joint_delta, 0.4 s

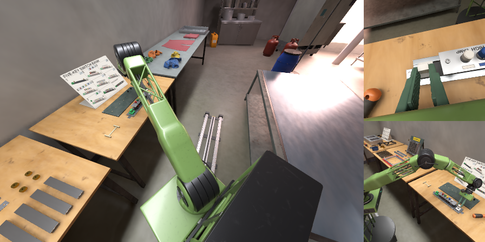R joints 10 60 65 -27 92 145, 921 -269 44, -61 -36 -71, -53 85 4, 19. Torso joints 556. Base. Camera -1 141 676, 50 -46 -74, -68 -74 0

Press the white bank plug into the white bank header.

R498509494488523535491 B500500500
